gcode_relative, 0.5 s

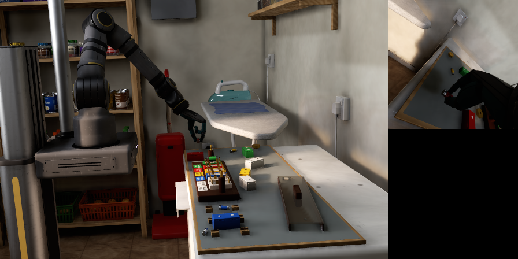R 392 187 62, 0 0 -100, 97 -24 0, 0, tips 13 31 104, 15 50 106, 6 37 56. Base. Camera 304 -1425 399, 5 98 -18, 100 -6 -4

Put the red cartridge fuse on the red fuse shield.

G91 G1 X10.2 Y-117.0 Z35.7 A0.2 B0.2 C-28.7 S0.0
M100 (middle) 0.0 1.1 -2.9
